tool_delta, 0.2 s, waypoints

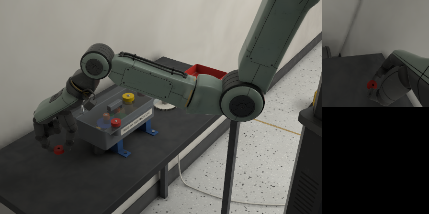R -268 636 833, 1 100 0, -100 1 -1, 10, tips 20 35 149, 21 76 150, 9 53 76, -14 51 67. Camera 1528, 0 53 85, 100 0 0

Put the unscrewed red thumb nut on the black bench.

R536511554499501479490t500510498i501491497m500500500r500500500
